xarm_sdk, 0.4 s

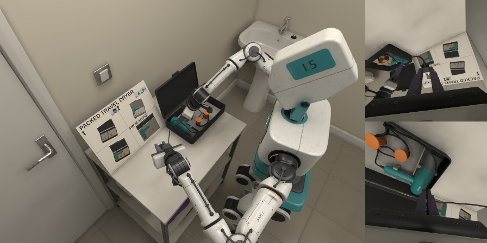R 568 14 102, 41 4 -91, -8 100 1, 3. L 536 267 228, 60 -52 -61, 65 76 0, 23. Base. Camera 220 748 1106, 26 -57 -78, -90 -43 2
right.set_servo_cartesian([568.3, 14.1, 101.8, 179.5, 24.5, -175.5])
right.set_gripper_position(22)
left.set_servo_cartesian([536.5, 267.2, 227.7, -180.0, 52.6, 139.5])
left.set_gripper_position(152)
base.move(0.0, 0.0, 0.0)

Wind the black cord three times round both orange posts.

right.set_servo_cartesian([543.5, -43.2, 91.8, 180.0, 22.4, -191.6])
right.set_gripper_position(0)
left.set_servo_cartesian([536.2, 209.7, 235.2, -180.0, 51.8, 133.6])
left.set_gripper_position(1)
